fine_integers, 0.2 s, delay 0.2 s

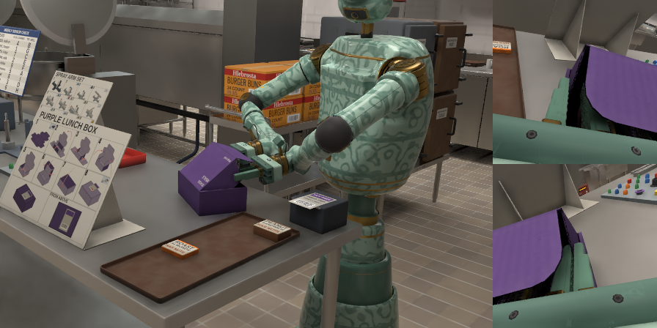R 501 -83 1007, 99 1 -14, 0 -100 -7, 1. L 491 104 1008, 99 8 -14, 9 -99 5, 16. Base. Camera 1015 1577 1498, -34 -90 -28, -94 34 4
50069,-8305,100712,-23364,726,-20258,121,49098,10355,100834,-23516,-1554,-20430,1613,0,0,0

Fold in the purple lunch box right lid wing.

50108,-8302,100674,-23414,708,-20234,41,46029,10600,101759,-23801,-1024,-20257,1601,3,-15,2
